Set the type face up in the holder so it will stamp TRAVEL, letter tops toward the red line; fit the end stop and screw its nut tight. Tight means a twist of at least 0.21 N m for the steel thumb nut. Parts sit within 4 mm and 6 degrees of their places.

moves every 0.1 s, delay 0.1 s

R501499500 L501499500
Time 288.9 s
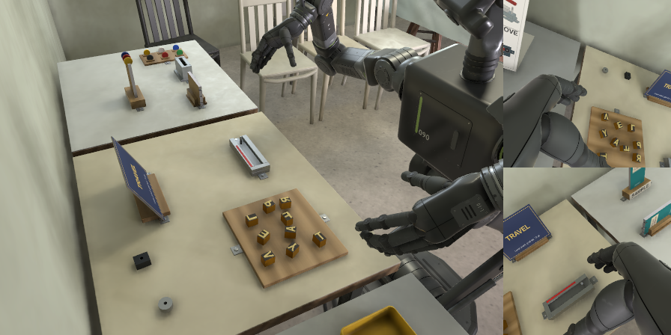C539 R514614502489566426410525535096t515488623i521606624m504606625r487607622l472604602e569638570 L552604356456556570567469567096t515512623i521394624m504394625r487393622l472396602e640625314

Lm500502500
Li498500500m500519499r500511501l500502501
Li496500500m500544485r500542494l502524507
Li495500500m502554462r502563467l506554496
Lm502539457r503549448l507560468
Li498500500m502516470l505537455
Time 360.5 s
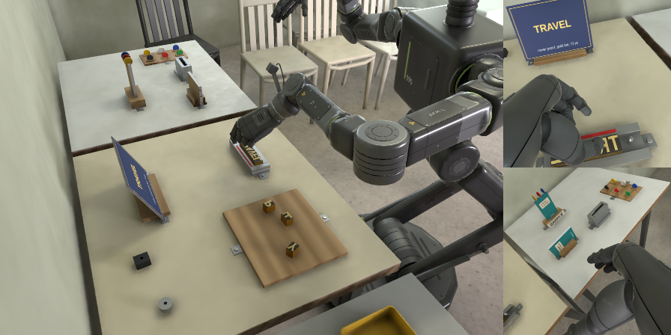C539 R530602571469566431423525559096t515488623i521606624m504606625r487607622l472604602e599629619 L493653465469587538578500562021t516479624i515428626m507457569r490459560l479461555e561608392

L495496456501480500500m499500505e508498487
L495498454501480501500m500499504r500500504l500500503e508499487
L495499454500480501500r500500502
L495498455500480501500t499499500r500500502l500500502
L495497455500479501500
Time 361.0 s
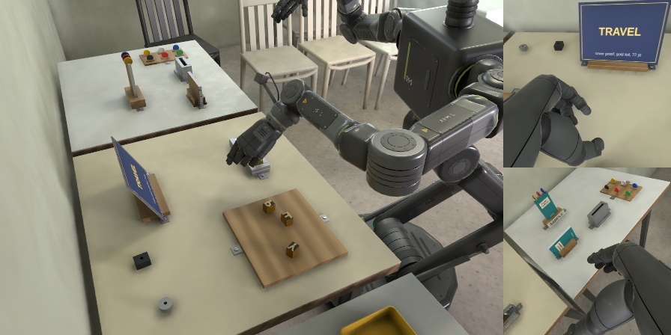C539 R530602571469566431423525559096t515488623i521606624m504606625r487607622l472604602e598629619 L489653444457586527554500584021t515479624i516428626m507457574r490460565l478461559e565608385

L495498456500480501500e506499493
L495498455500480501500e505499494
L495498455500480501500e505499494
L495499456500480501500e504500495
L494498456500480502500e503499496
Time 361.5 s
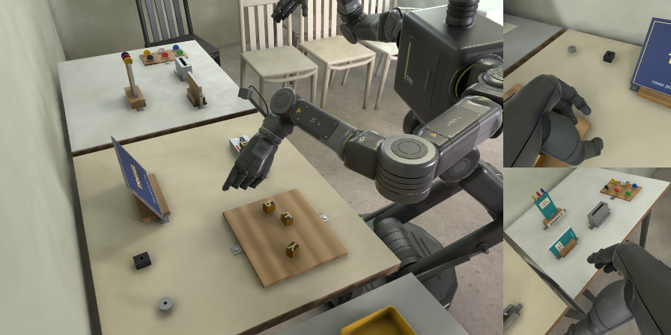C539 R530602571469566431423525559096t515488623i521606624m504606625r487607622l472604602e599629619 L486652417448585509517500599021t515478624i516428626m507457574r490460566l478461560e568608381

L494498456500480501500e501500498
L494498455500480501500e501500499
L494498456500480502500
L495498457500480502500
L495499459500480501500
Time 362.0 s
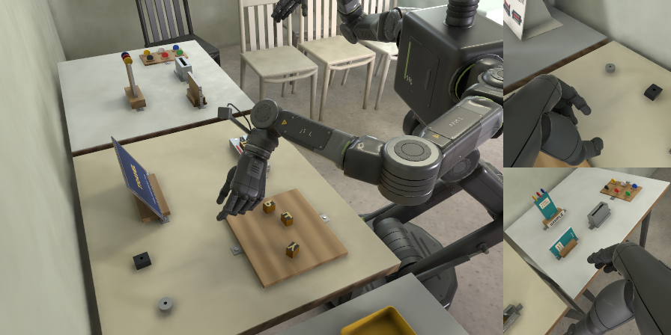C539 R530602571469566431423525559096t515488623i521606624m504606625r487607622l472604602e599629619 L482651394446584490481500598021t515478624i516428626m507457574r490459566l478461560e568609381

L495500462499480501500
L495503469499480501500e490500513
L497504475499482501500
L498502485499488501500
hold
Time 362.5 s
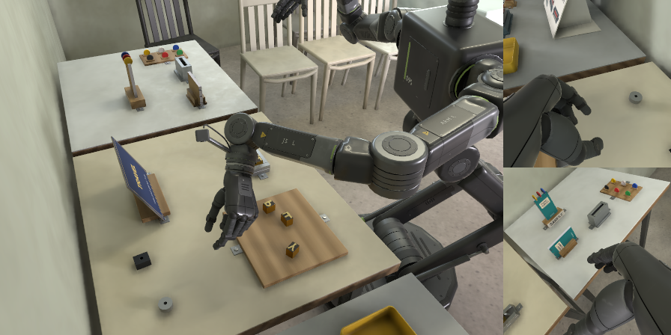C539 R530602571469566431423525559096t515488623i521606624m504606625r487607622l472604602e599629619 L480653381451583474454500589021t515478624i516428626m507457574r490459566l478461560e564610386

hold
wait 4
L501499499
hold
hold
B504499500
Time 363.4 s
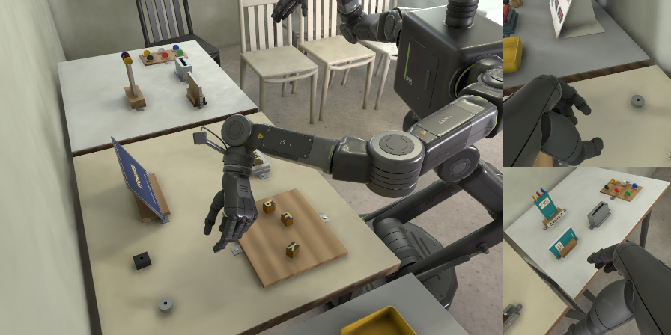C539 R530602571469566431423525559096t515488623i521606624m504606625r487607622l472604602e599629619 L480653381451583474454501589021t515478624i516428626m507457574r490459566l478461560e564610387

B515496500
L500500499 B529491500
B541487500
B549485500
B550485500
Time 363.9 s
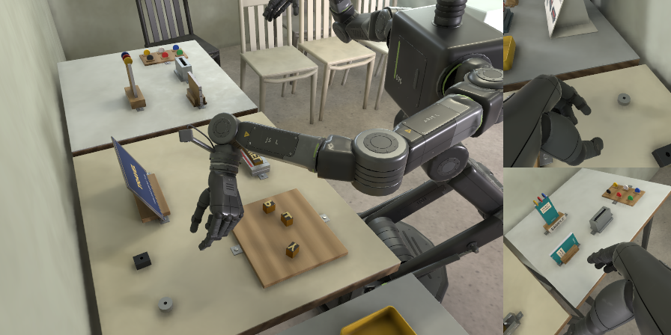C539 R513602574469566431423525559096t515488623i521606624m504606625r487607622l472604602e582629622 L464653383451583474454501589020t515478624i516428626m507457574r490459566l478461560e547610389

B543487500
B532490500
B518495500
hold
hold
